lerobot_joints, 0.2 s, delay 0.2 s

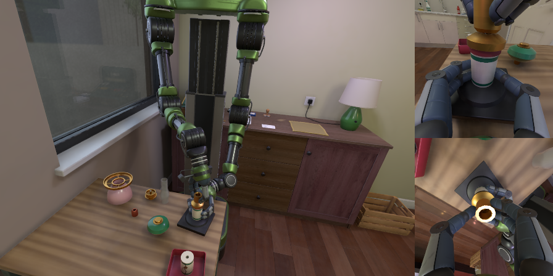R joints -32 20 72 7 -57 169, 553 84 887, -6 -5 -100, -75 -66 7, 23, tips 0 -21 144, 12 19 146, -12 20 146. L joints -6 3 41 122 -55 -50, 548 83 801, 97 -18 -13, -18 -98 -2, 33, tips 0 24 144, 12 -26 146, -12 -26 146. Torso joints 736. Base. Camera 1175 179 1420, -91 -11 -41, -14 99 6
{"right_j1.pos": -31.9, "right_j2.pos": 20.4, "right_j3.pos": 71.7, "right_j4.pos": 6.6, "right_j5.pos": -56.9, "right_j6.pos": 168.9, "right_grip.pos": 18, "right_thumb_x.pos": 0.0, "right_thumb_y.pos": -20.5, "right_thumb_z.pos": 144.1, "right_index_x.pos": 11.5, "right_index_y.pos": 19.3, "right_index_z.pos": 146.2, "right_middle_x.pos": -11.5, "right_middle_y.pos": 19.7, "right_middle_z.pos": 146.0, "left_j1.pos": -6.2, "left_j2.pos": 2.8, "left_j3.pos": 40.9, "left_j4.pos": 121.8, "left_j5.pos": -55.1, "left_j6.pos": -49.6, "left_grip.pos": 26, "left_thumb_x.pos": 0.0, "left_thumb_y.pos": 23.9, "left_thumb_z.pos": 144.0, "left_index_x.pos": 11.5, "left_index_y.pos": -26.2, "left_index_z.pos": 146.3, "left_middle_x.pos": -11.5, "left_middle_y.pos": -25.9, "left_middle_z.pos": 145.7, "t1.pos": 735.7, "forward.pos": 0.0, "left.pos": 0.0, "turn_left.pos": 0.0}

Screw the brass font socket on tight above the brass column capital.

{"right_j1.pos": -28.8, "right_j2.pos": 22.9, "right_j3.pos": 68.0, "right_j4.pos": 27.2, "right_j5.pos": -66.8, "right_j6.pos": 128.8, "right_grip.pos": 29, "right_thumb_x.pos": 0.0, "right_thumb_y.pos": -28.7, "right_thumb_z.pos": 144.4, "right_index_x.pos": 11.5, "right_index_y.pos": 29.1, "right_index_z.pos": 146.4, "right_middle_x.pos": -11.5, "right_middle_y.pos": 28.1, "right_middle_z.pos": 146.1, "left_j1.pos": -6.1, "left_j2.pos": 3.9, "left_j3.pos": 38.2, "left_j4.pos": 122.1, "left_j5.pos": -55.7, "left_j6.pos": -49.7, "left_grip.pos": 14, "left_thumb_x.pos": 0.0, "left_thumb_y.pos": 1.9, "left_thumb_z.pos": 136.0, "left_index_x.pos": 11.5, "left_index_y.pos": -7.2, "left_index_z.pos": 140.3, "left_middle_x.pos": -11.5, "left_middle_y.pos": -8.3, "left_middle_z.pos": 141.0, "t1.pos": 734.8, "forward.pos": 0.0, "left.pos": 0.0, "turn_left.pos": 0.0}
